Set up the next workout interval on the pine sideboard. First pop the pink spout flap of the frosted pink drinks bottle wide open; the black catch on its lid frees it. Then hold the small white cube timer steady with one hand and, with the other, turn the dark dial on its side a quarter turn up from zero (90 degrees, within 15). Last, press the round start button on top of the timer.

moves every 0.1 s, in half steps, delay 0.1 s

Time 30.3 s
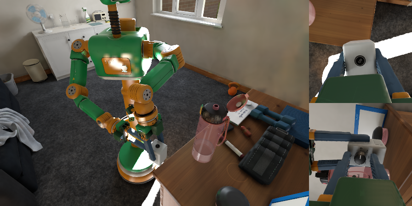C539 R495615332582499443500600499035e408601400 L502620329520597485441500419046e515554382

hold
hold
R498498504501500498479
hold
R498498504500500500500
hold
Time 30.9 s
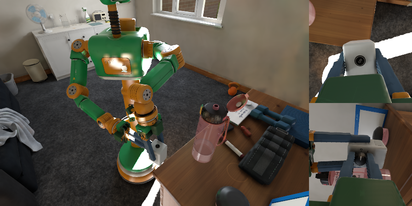C539 R495614332582499443501600500020e409600400 L502620329520597485441500419046e515554382

hold
R497498505500500500494
hold
L498498504499500497500
hold
hold
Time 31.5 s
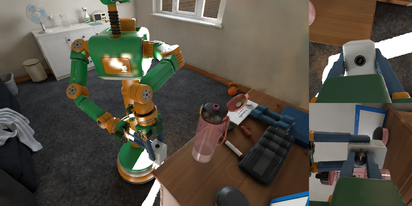C539 R495614332582499442501600500020e409600400 L502620329521597485441500419046e514554382

R498500504513498493500
R498500504528500481500
R498500504550500465500
R498498504567500454500
R498498504580500447500
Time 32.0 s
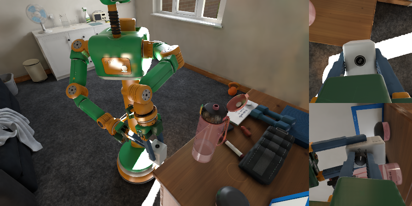C539 R495615332582499442519595526020e409600399 L502620329521597485441500419046e514554382

R498498504584500445500
R498498504583500442500
R498498504582500444500
R498498504571500452500
R498498504556500462500
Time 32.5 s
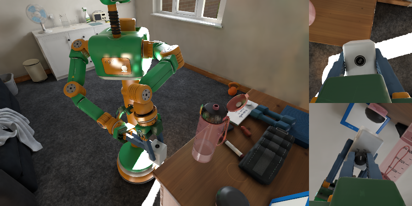C539 R495615332582500443554533577020e408597397 L502620329521597485442500419046e514554382

R498496504540500471500
R498496504527502483500
R498498504514502491500
R498498504504500497516
hold
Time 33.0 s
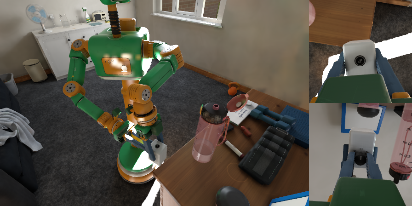C539 R495615332582500442558499582021e408596396 L502620329521596485442500419046e514554382

hold
hold
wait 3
R488498510
R476498519
R461496531 L498500504
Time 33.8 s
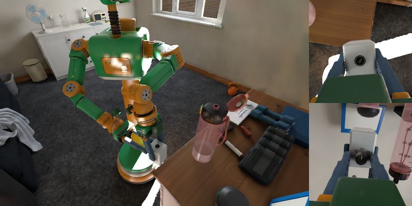C539 R494615332582500442558500582036e407596396 L502620329521597485441500419046e514554382

R449496541e439528533 L501502503
R447496544e439526538 L511510501
R452496543 L522522498
R467494532 L536538492
R483496520 L544548489
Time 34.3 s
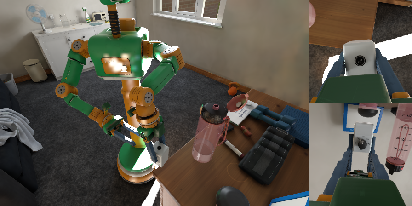C539 R482615341582501442558500582036e392602405 L504623328521597485441500419046e515556382

R494498511 L541550490
L533546493
L517538498497500501500
L506530501
L501524503
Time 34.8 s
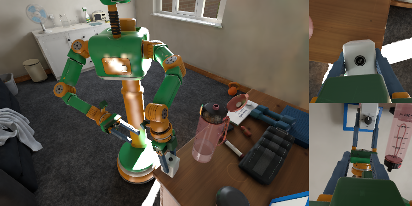C539 R480615343582501442558500582036e389603407 L514636326521597485441500419046e517564382

L498518504
L498510504
L498506504500500500518
hold
hold
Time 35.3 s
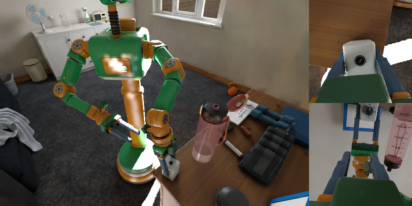C539 R480615343582500442558500582036e389603407 L514640325521597485441500419056e516566382

hold
L498498504
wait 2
L497490505
L494478508
L493464510
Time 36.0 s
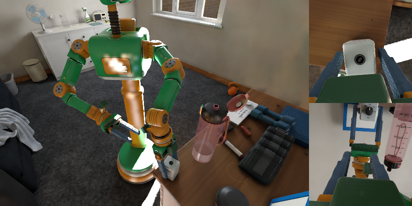C539 R480615343582500442558500582036e389603406 L514639326521597485441500419064e516566382

L493454510
L497454505
L502460501
L508474498
R499498502 L508486498
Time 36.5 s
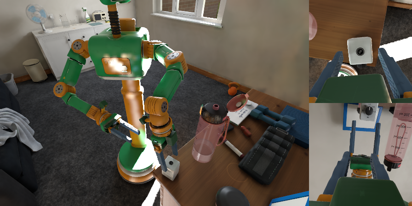C539 R480615343582500442558500582036e389603406 L513628326521597484441499419064e518560383

L504494500
hold
hold
L498498504500500500460
L498498504500500500460
R498498504 L498500504500500500460
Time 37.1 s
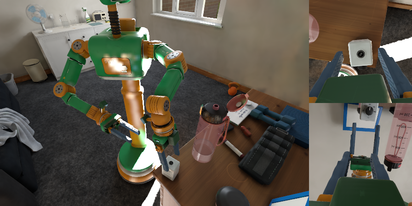C539 R480615343582500442558500582036e390602406 L514627325521597485441500419053e518560382

L498500504500500500468
hold
hold
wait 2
L501502503
L501506503
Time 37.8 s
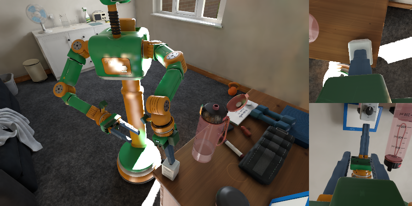C539 R480615343582500442558500582036e389602406 L514627325521597485441500419000e518560382

L501508503
L501508503
L498508504
L498506504
L498506504
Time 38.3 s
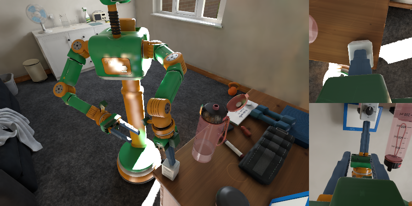C539 R480615343582500442558500582036e389602406 L515630325521597485441500419000e517561382

L498506504
L498500504
hold
hold
hold
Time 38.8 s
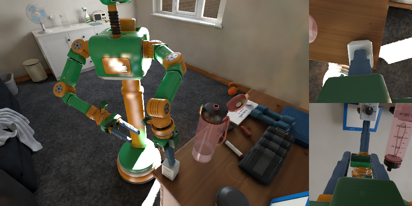C539 R480615343582500442558500582036e389602406 L514630325521597485441500419000e517561382

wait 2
L499480502
L501458503
L500438504
L497426505498502499540
L497426505499502497540
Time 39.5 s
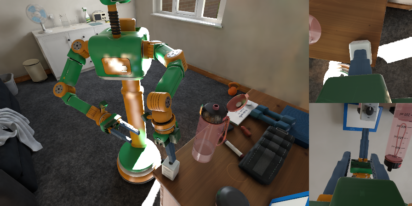C539 R480615343582500442558500582036e389602406 L515622325520597485441500419000e518557383

L499434506501500498540
L499454506502500501540
L498474504500500500534
hold
L500496504
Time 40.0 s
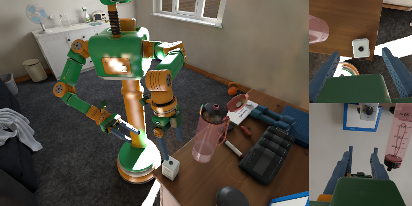C539 R480615343582500442558500582036e389602406 L514608325520597484441499419080e517551384

hold
hold
L498500504
hold
hold
hold
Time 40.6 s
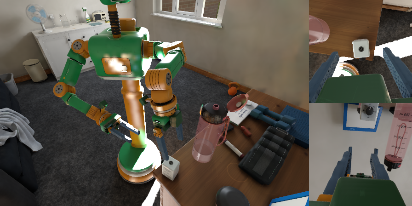C539 R480615343582500442558500582036e389602406 L515607325521597484441500419080e517551384

hold
hold
hold
hold
hold
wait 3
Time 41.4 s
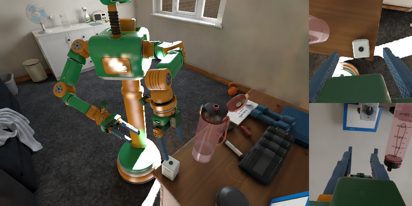C539 R480615343582500442558500582036e389602406 L515607325521597484441500419080e517551384

done
